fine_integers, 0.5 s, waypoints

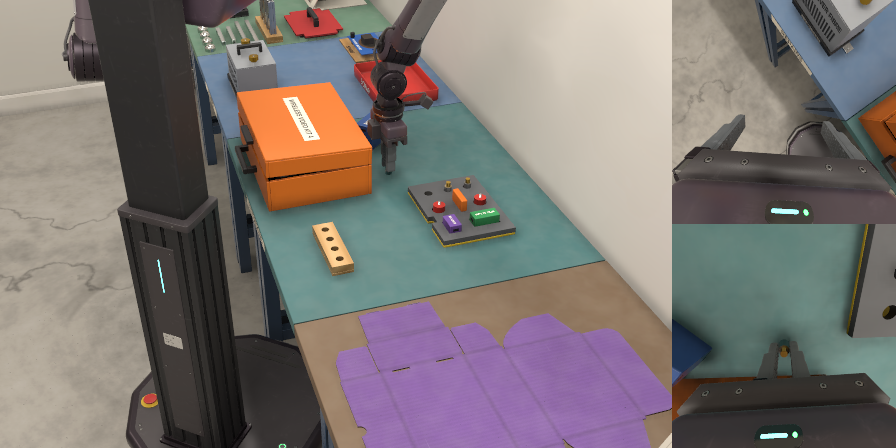R 336 -286 827, 0 0 -100, -73 -68 0, 16. L 338 336 969, 34 0 -94, 0 -100 0, 110. Base. Camera -1229 -908 1817, 74 36 -57, 42 -91 -3
33607,-28562,82651,28797,-12476,31,1609,33801,33636,96935,30933,-33,5385,11000,0,0,0

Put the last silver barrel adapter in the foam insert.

33451,-28918,84279,28800,-12478,63,28,33788,33643,96943,30934,-34,5391,11000,-14,-2,1
